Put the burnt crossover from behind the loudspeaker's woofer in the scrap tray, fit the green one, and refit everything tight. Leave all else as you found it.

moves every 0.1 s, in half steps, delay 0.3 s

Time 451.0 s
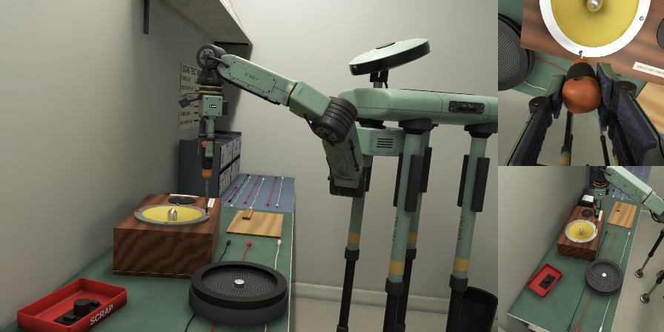C508 R473533538500600500451500587031e555506519

R506500500500386500500e503502497
R504506501500424500500
R502516501500470500500
hold
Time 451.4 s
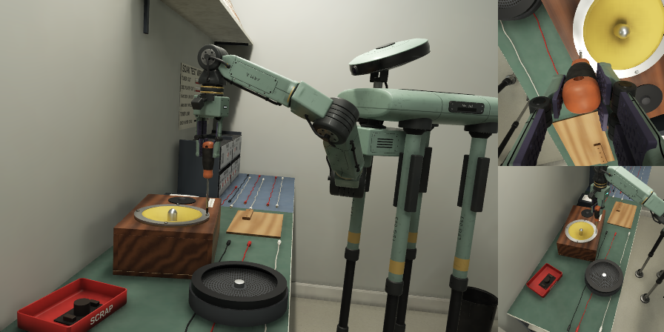C508 R474533537500600500402500521031e556506519

R500506500
hold
hold
R496506499501548498500e486524490
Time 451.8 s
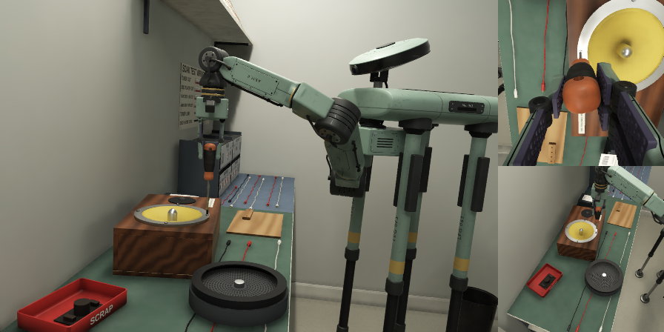C508 R475534537500600500400500498031e556507518

R494506500501596498500
R494506500501620498500
R495506503500622500500
R497506503500622500500e486526492
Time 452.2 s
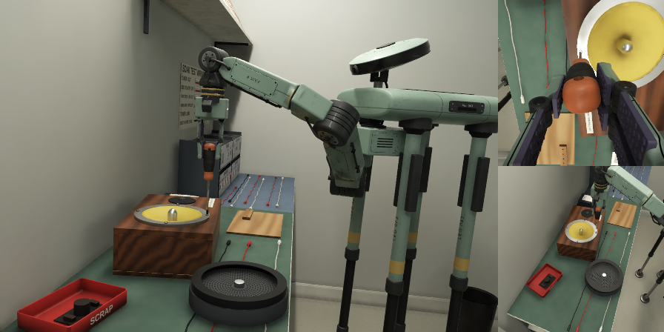C508 R474534537500600500402500519031e555508518

R497506503500622500500e493514496
R497506503500622500500e499506498
R499506504500624500500e499504498
R499506504500622500500e501504498
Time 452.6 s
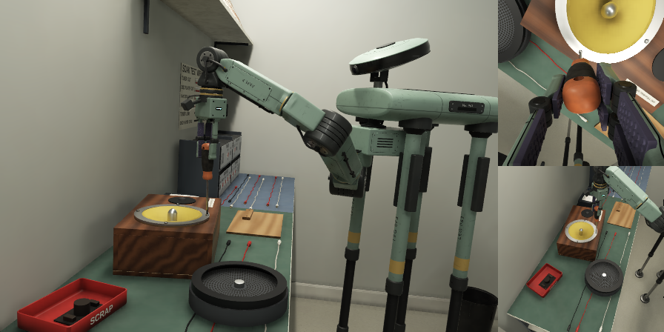C508 R473534538500600500449500586031e550514516

R499506504500622500500e501504498
R501506504500622500500e502502499
R501506504500626500500e502502499
R503506503499624502500e505504495
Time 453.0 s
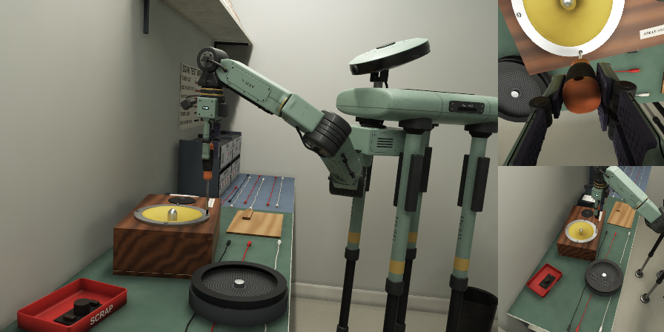C508 R474534539500600500541500591031e550515516

R504506501500624500500e505504495
R502506501500624500500e507502496
R502506501500626500500e507502496
R502506499502624501500e507504496
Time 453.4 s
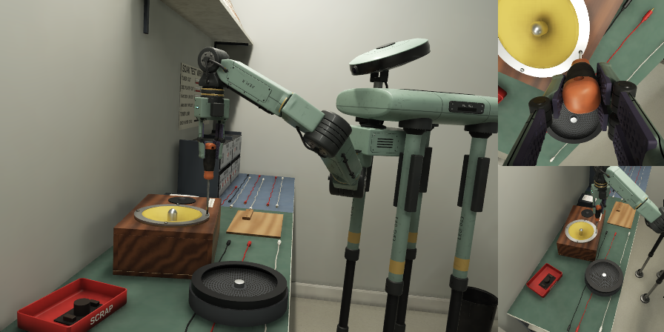C508 R475534540500600500596500529031e550515515

R503506497502624501500e507504496
R501506498502596501500
R500506500501568502500e505504495
R498500499500500500500e500500500
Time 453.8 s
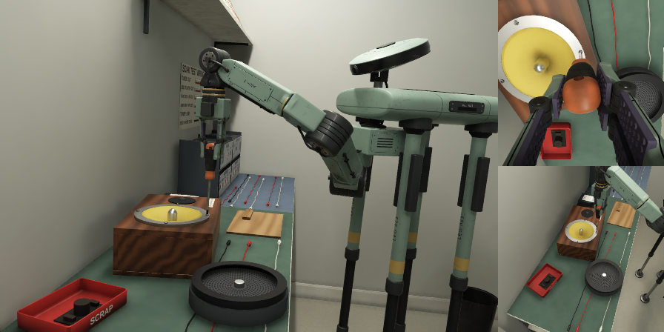C508 R475534540501600500591499458031e551515515

hold
hold
hold
hold
